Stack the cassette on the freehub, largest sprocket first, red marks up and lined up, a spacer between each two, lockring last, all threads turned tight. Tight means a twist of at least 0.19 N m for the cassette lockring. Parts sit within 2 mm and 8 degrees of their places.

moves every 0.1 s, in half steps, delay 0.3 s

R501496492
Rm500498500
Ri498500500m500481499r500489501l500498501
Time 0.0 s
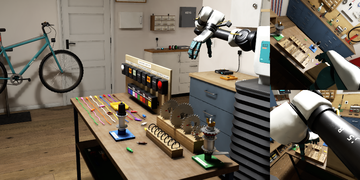C515 R589549624500600500415500447096t515488623i521606624m504606625r487607622l472604602e610516715

Ri496500500m500456485r500458494l502476507
Ri495500500m502446462r502437467l506446496
Rm502460457r503451448l507440468
Ri498500500m502484470l505463455
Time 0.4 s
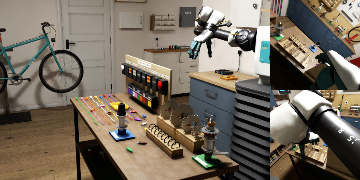C515 R589549624500600500415500447096t515488623i520606624m504593625r487599622l472602604e609517714

Rl501490466
Rm500499494l500500486
Rt500501500i500499500m500500496r500500495l500501494
R501494492t500512501i500489501m500500497e507490502
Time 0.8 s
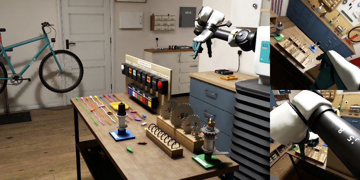C515 R589549624500600500415500447071t515488623i516605624m506544580r490540572l479538570e609517714

R501492492t500515501i500487501e514474504
R501490492t500514501i500485501e514474504
Rt500513500i500486500
Rt500513500i500487500
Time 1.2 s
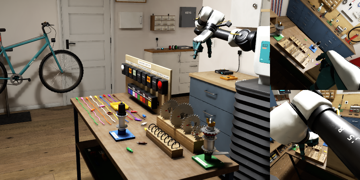C515 R589549624500600500415500447066t515492624i515601625m506544575r490540567l479539560e610516715

Rt500513500i500488500
Rt500511500i500488500
Rt500509500i500488500
Rt500509500i500495500
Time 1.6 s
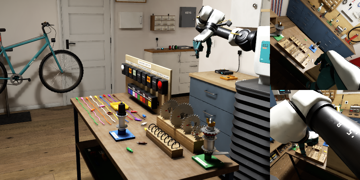C515 R589548624500600500415500447037t515510624i515582625m506544575r490540566l479539560e612512715

Rt500508500i500495500
Rt500503499i500494499m500500499l500500499
Rt499500500i500499500m500500499
Rt500507499i500494499r500501499
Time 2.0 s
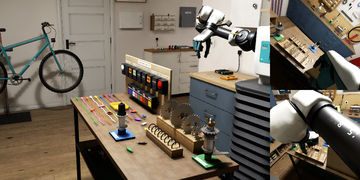C515 R589548624500600500415500447018t515523625i516569625m506544575r490540566l479539560e612512715

Rt500499500i499501500m500500501r500501500 B500502498
Rt501508498i501492498m500500499r500500499 B501507494
Rt500499501i500502501m500500501r500500501l501500501 B502515489
Rt500499501 B504522483
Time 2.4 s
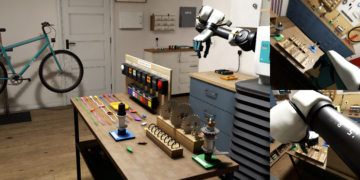C515 R589548624500600500415500447012t515527624i516565625m506544574r490540566l478539559e612512715

Ri499504501m500500501 B505529477
B507536471
B508543466
B509548462
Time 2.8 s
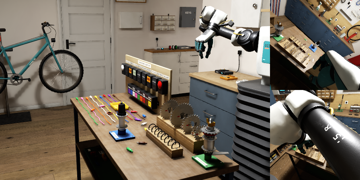C515 R592548622500600500413500451010t515529624i516564626m506544574r490540566l479539560e618511712

B510553457
B511558454
B512561451
B513565448
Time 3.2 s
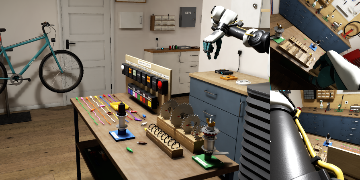C515 R601548613500600500408500460011t515529625i515565625m506544574r490540567l479539560e635511701

B514569444
B514571443
B514572443
B514571443
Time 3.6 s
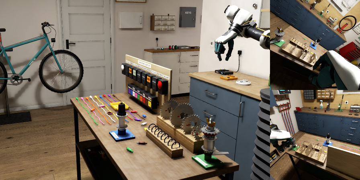C515 R610548601500600500404500472011t515529625i515565625m506544574r490540567l479539560e657512682

B515572442
B515570443
B514570445
B513567447
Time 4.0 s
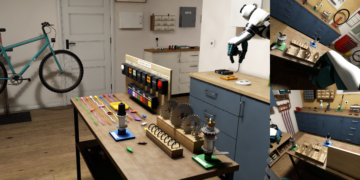C515 R621548581500600500400500491011t515529625i515565625m506544574r490540567l479539560e680512655

B512562450
B512559452
B511554456
B509549461
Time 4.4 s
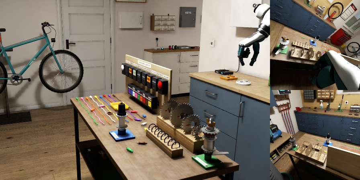C515 R626548562500600500400500507011t515529625i515565625m506544574r490540567l479539560e697512626

B507543466
B507538470
B506531475
B504524481
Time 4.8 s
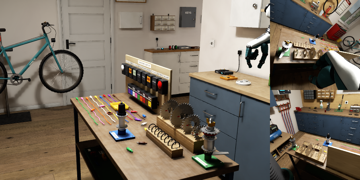C515 R628548548500600500402500520011t515529625i515565625m506544574r490540567l479539560e707513601

B502517487
B501509493
hold
hold
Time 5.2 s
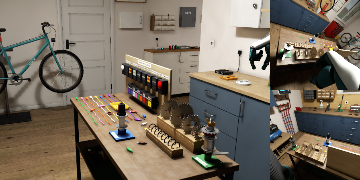C515 R629548539500600500404500526011t515529625i515565625m506544574r490540567l479539560e711513586

hold
hold
hold
hold
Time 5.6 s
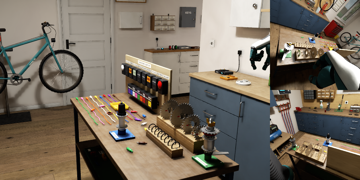C515 R629548539500600500404500527011t515529625i515565625m506544574r490540567l479539560e712513584

hold
hold
hold
hold
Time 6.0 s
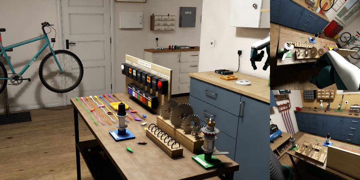C515 R630548539500600500404500527011t515529625i515565625m506544574r490540567l479539560e712512583

B501502499
B503506496
B506512493
B508517490
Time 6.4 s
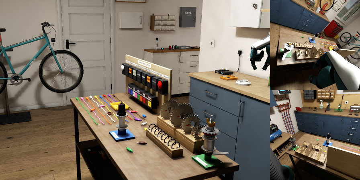C515 R629548539500600500404500527011t515529625i515565625m506544574r490540567l479539560e712512583

B510522487
B513526485
B515530482
R489496493 B517535479
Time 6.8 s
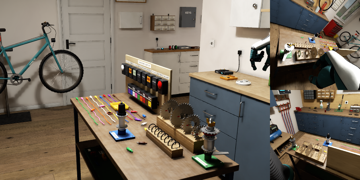C515 R628548537500600500404500529011t515529625i515565625m506544574r490540567l479539560e712512579

B519539476
B522543474
B524547472
B525550470
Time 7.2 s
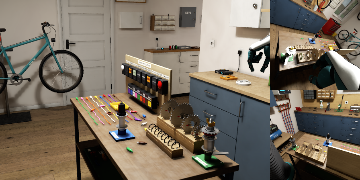C515 R622548528500600500406500535011t515529625i515565625m506544574r490540567l479539560e708512566

B527554468
B529557466
B530558464
B531561463
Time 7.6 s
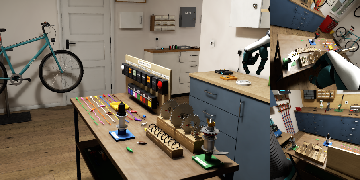C515 R612548516500600500410500543011t515529625i515565625m506544574r490540567l479539560e702512548

B533563462
B534565461
B534566460
B534567459
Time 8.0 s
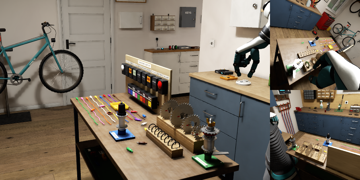C515 R598548502500600500415500552011t515529625i515565625m506544574r490540567l479539560e691512525

B535567459
B535568459
B535567460
B534566460
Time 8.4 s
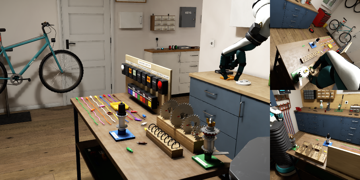C515 R581548488500600500422500562011t515529625i515565625m506544574r490540567l479539560e677513501

B534565460
B533564461
B532562462
B531560464
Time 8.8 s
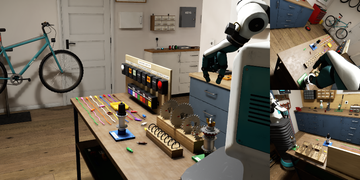C515 R562548477500600500430500571011t515529625i515565625m506544574r490540567l479539560e658513478

B530559465
B528556466
B526552468
B525548471
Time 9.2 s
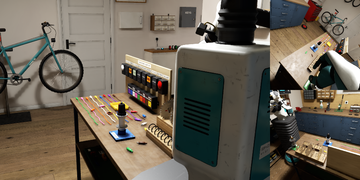C515 R544548468500600500438500578011t515529625i515565625m506544574r490540567l479539560e639513458

B523546472
B521542475
B519538477
B517534480
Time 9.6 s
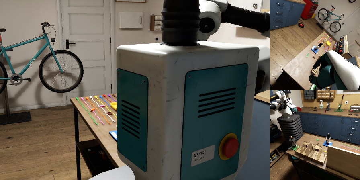C515 R528548463500600500446500584011t515529625i515565625m506544574r490540567l479539560e622513444

B514529482
B512524485
B510520488
B507515492
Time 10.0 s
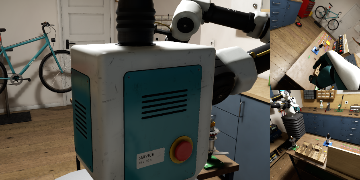C515 R516548460500600500451500587011t515529625i515565625m506544574r490540567l479539560e608513434

B505510494
B502505497
hold
hold
